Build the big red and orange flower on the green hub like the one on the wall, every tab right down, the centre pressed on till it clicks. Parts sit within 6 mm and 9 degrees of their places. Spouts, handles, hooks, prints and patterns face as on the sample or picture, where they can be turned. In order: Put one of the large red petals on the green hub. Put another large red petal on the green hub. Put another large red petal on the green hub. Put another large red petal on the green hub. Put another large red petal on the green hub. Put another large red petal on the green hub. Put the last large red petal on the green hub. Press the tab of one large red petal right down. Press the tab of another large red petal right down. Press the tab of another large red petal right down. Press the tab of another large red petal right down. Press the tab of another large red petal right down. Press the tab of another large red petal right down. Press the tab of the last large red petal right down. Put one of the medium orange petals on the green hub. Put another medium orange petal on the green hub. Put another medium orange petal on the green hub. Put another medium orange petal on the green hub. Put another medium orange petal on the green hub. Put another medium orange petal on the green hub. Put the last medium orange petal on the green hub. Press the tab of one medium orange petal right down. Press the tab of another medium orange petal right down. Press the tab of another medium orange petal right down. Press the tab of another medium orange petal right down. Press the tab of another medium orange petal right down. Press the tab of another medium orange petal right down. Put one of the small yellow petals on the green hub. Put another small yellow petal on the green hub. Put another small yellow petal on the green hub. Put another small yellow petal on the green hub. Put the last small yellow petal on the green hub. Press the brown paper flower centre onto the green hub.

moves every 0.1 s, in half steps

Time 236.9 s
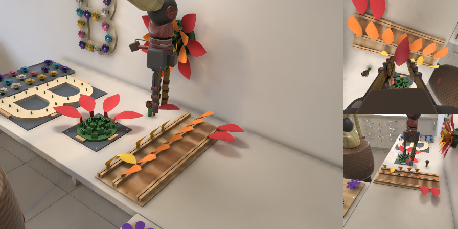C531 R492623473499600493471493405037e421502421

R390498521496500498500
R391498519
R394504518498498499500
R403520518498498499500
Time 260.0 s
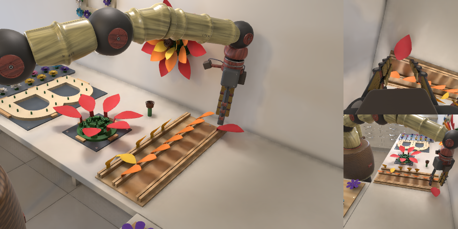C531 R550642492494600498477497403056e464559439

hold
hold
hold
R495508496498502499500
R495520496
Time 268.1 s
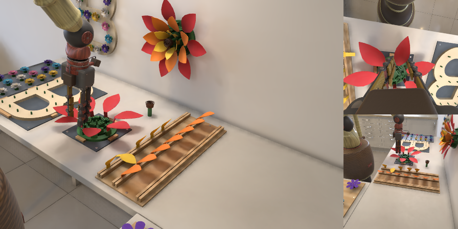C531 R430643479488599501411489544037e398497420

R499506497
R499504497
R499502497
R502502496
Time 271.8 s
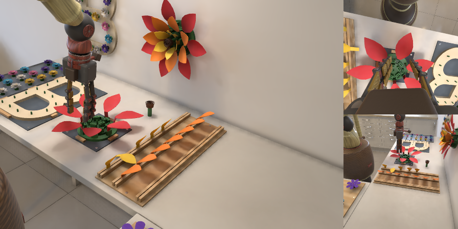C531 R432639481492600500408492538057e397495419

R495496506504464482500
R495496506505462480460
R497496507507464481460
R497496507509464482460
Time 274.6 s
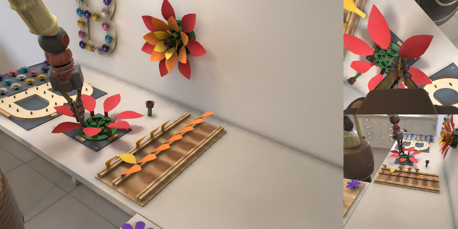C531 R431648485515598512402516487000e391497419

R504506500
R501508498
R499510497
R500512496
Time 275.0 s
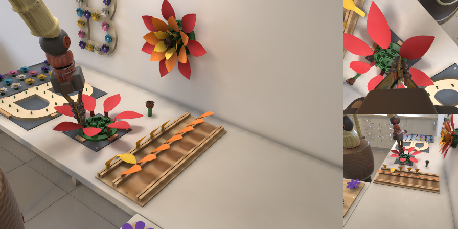C531 R431650486515598512402517487000e392498421

R500512496
R500512496
hold
hold
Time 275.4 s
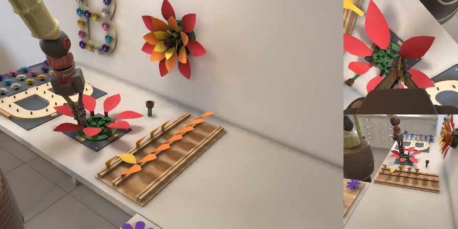C531 R431651486515598512402517487000e392499422

hold
hold
R499484493502496501500
R501466489502490501500
R510462485500470500500
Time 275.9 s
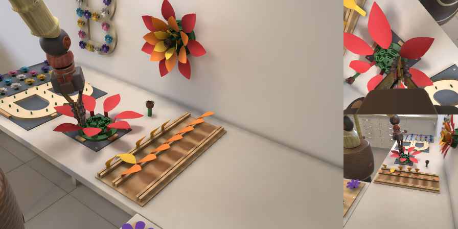C531 R431648485514598513403516484000e392497419

R517474477500446500500
R521482475500436500500
R523488475500434500500
R521490475500434500500
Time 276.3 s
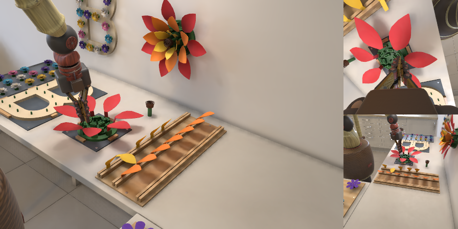C531 R435644481507598518419516444000e394494414

R518492475498438499500
R517490479499446497500
R512492484500460500500
R505496489500480500500
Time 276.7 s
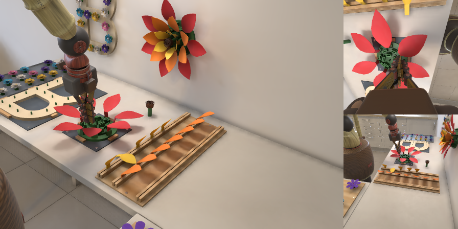C531 R439643477500598519446516417000e396495411

hold
hold
R499496497500500500500
hold
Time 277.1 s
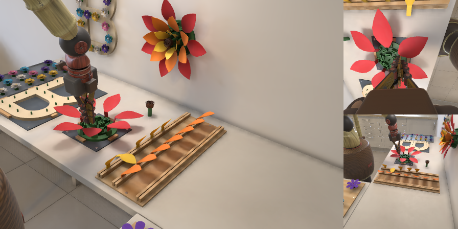C531 R439643476499598519449516416000e396495411

hold
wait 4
R501502498500498500500
R501508498
R501510498500498500500
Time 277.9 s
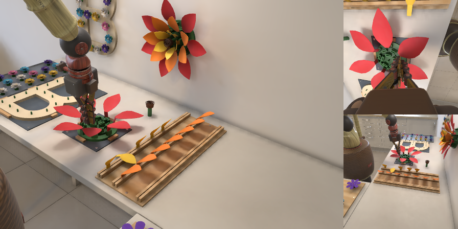C531 R439643476499598519449516415000e397495412

R501510498
R500510500
R500508500
R499506502
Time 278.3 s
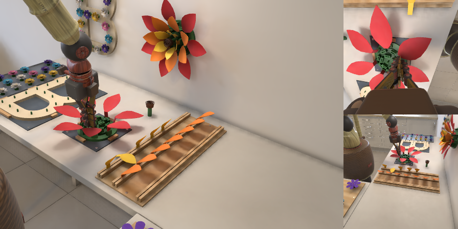C531 R439647477499598519450516415000e398497413

R499504502
R498506499
R499506497
R499508497
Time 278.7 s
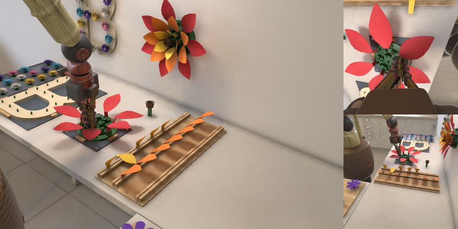C531 R439648478499598519450516415000e399497415

R499510497
R499510497
R499510497
R499510497
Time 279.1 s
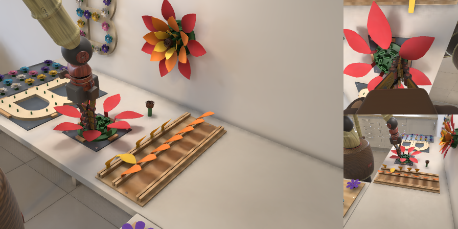C531 R439650478499598519450516415000e400498416

R499510497
hold
hold
R499506497
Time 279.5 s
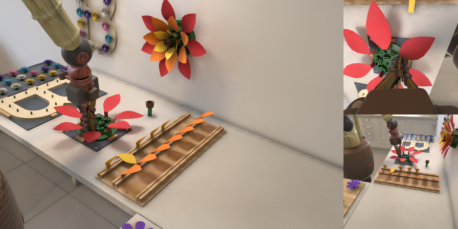C531 R439651478500598519450516415000e400499416

hold
hold
hold
R500484496
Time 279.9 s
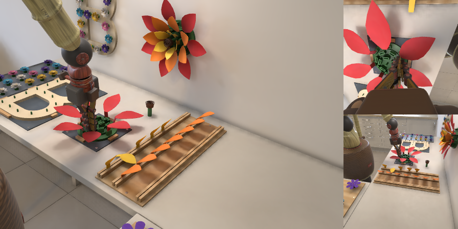C531 R439651478500598519450516415000e400499416

R504466497502492501500
R521460499502462501500
R536468499501430503500
R544480501501418503500
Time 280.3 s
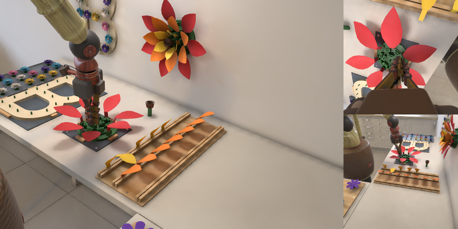C531 R443644478493598519475517405000e401498414

R543488503501420503500
R533490500501436503500
R521490499501454503500
R511494496500474500500
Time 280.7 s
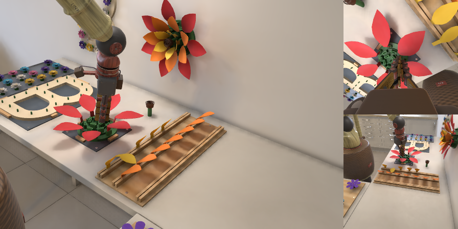C531 R451643479482597514522518404000e409501417

R504496497500490500500
hold
hold
hold
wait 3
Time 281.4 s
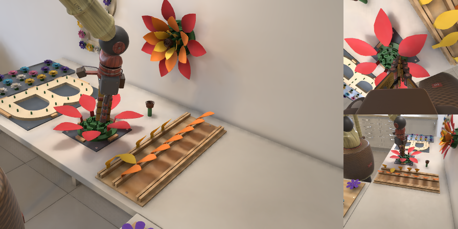C531 R451643479482597513526518405000e409502418

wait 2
R500502496501500498500
R502508496
R499510497
R499512497
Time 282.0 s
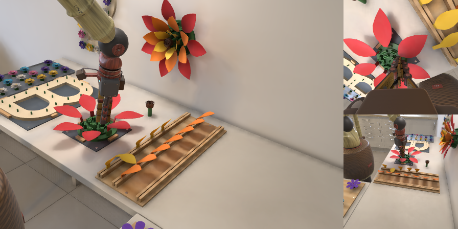C531 R451644479482598513526518405000e410502418

R499512497
R498508499
R496504500
R496502500
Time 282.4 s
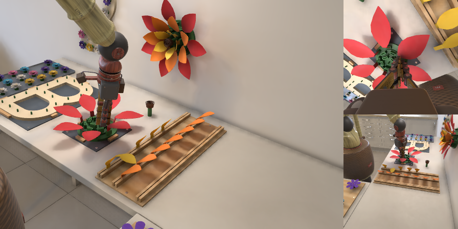C531 R451647479482598513526518405000e411503419

R496500498
R498500499
R498504499
R499506497
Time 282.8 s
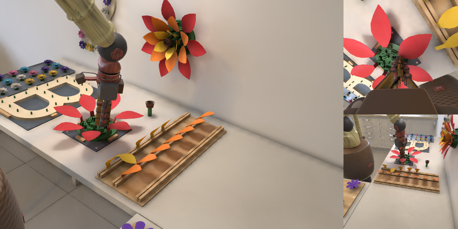C531 R450648479483598513526518405000e411504420

R499508497
R499508497
R499508497
R499508497
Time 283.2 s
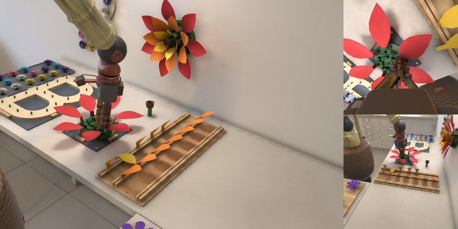C531 R450650479483598513527518405000e411505420

R499508497
R499508497
hold
hold
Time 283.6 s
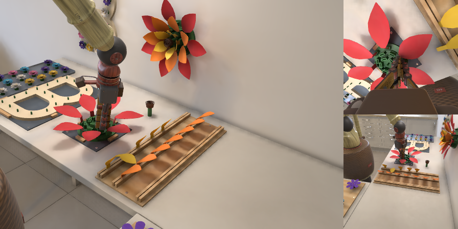C531 R450650479483598514527518405000e412505421

hold
hold
hold
R501482498499498502500
R502464501499488502500
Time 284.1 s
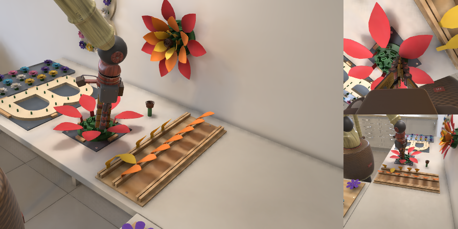C531 R451649480482598513528518406000e412505421

R513458515500456500500
R518470526500424500500
R524482533500410500500
R523488531500414500500
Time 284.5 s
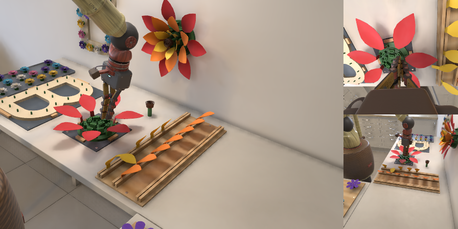C531 R455643486478598502574518435000e414507426

R518490522500432500500
R511492514500450500500
R504494506500472500500
R502494501501490498500
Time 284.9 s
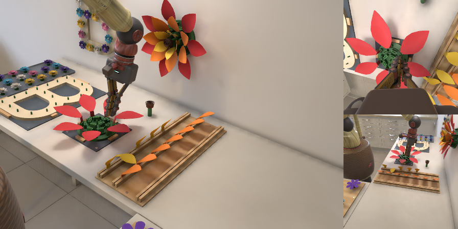C531 R457642489478597494590518460000e416510431

Re504514502
R502498496500500500500
R501498498
hold
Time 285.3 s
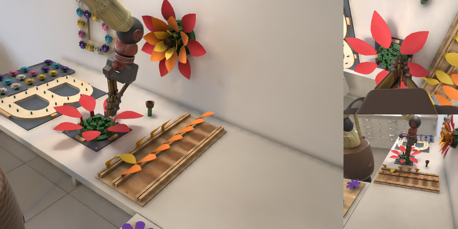C531 R457642489478597494591518461000e416510431

hold
hold
hold
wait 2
R507506499
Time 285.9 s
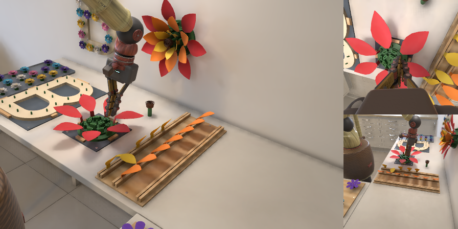C531 R457642489478597494590518461000e416510431

R515516501502500501500
R512518499
R504514497
R497508496
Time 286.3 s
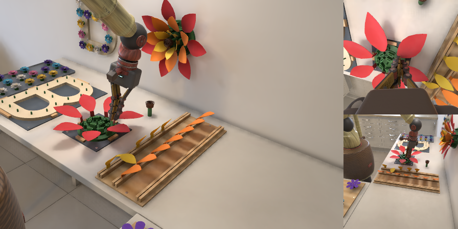C531 R460646490478597495590518461000e419513433

R495508497
R493504497
R491502496
R489504495
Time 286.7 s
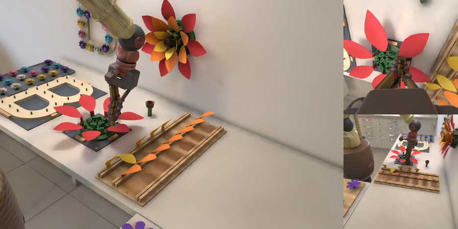C531 R458648489478598495590518461000e418513433

R489506495
R487508494
R489508495
R492512494
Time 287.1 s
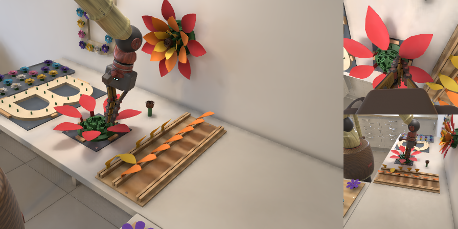C531 R456649489478598495590518461000e418513433

R495510496
R498510495
R498510495
hold
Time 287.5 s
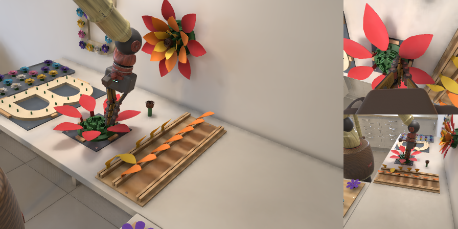C531 R456650489478598495590518462000e418513433

hold
hold
R499484497497498501500
R499464502497488501500
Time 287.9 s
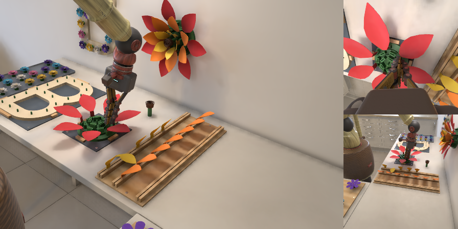C531 R456649489478597494591518463000e418513433

R496458518500456500500
R490470531500424500500
R486482538500410500500
R486488538500414500500
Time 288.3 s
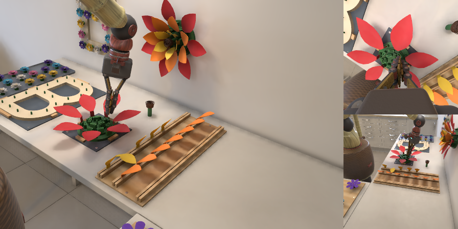C531 R454643496484597483597519517000e415513438

R491488529501430498500
R494490517501450498500
R497494505500474500500
R497496501500490500500
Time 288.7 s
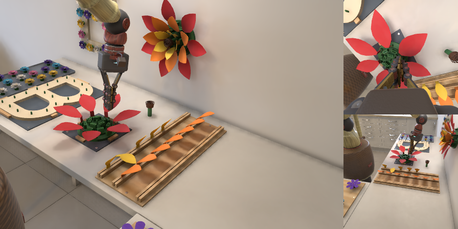C531 R453642500491597479587518546000e412514442

hold
hold
hold
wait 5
R501504498
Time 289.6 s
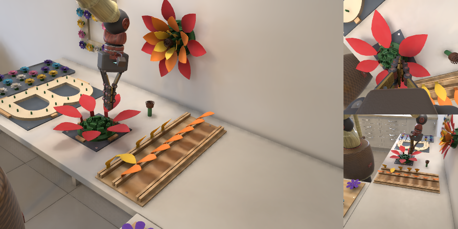C531 R453642500491597479587518547000e411514442

R503510499
R503512499499500502500
R501510498
R498510495
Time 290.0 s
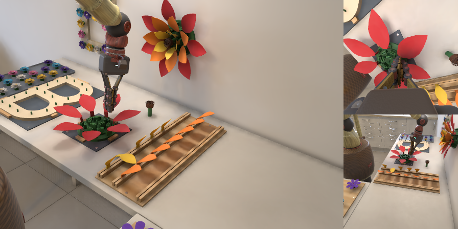C531 R453645501490597479587519546000e413516444

R496508494
R496504494
R498502495
R499500493
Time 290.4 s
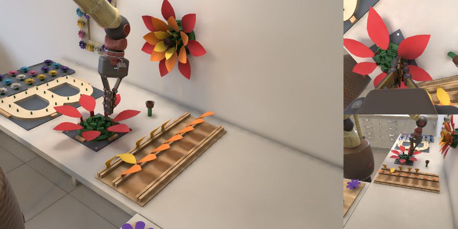C531 R453647500490597479587519546000e413516444

R499502493
R498504495
R498506495
R500508496
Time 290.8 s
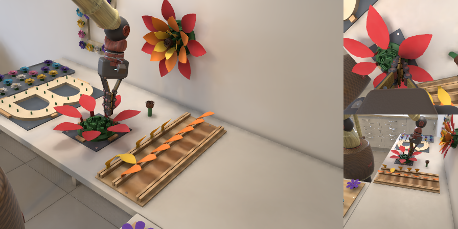C531 R452648499490597479587519546000e413516444

R500510496
R499510497
R497508496
R497508496
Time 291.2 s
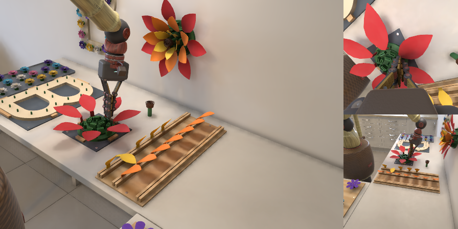C531 R452650499490597479587519546000e413518444

R500508496
hold
hold
hold
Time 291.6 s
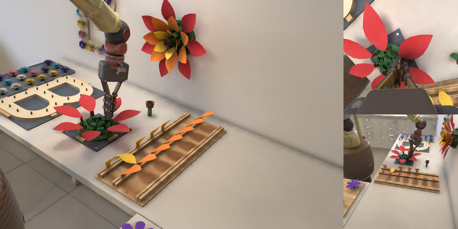C531 R453650499490597479586519547000e414518445

hold
R497484496500498500500
R494464499500488500500
R481458507501456498500
R464468510501424498500
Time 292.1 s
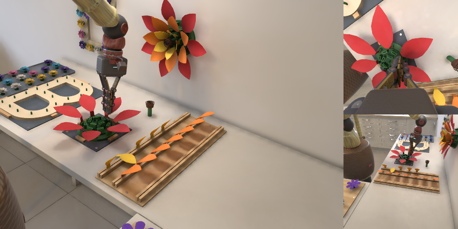C531 R451645500493597479578518559000e410515443

R456480513500410500500
R463486513500414500500
R473490510500432500500
R482492505500452500500
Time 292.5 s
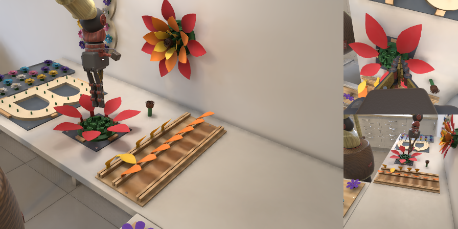C531 R443643503507597479530518594000e402511443

R488494501500472500500
hold
R498496499500498500500
hold
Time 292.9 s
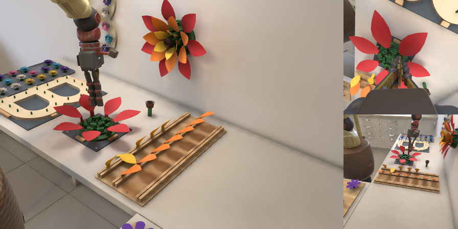C531 R441642504510597480518518597000e400510442

hold
hold
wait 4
R499502497
R498508499
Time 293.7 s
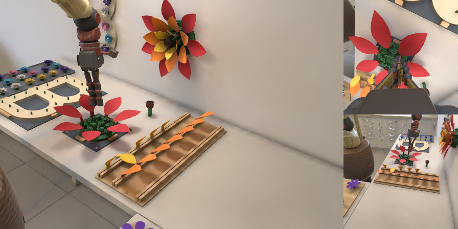C531 R441642504510597480518518597000e400510442

R498512499
R498512499
R500510496
R501508494
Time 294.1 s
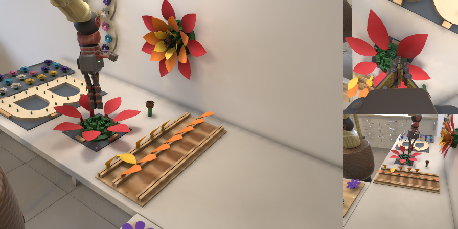C531 R441646504510597479518519597000e400512444

R502504492
R502502492
R502500492
R502502492
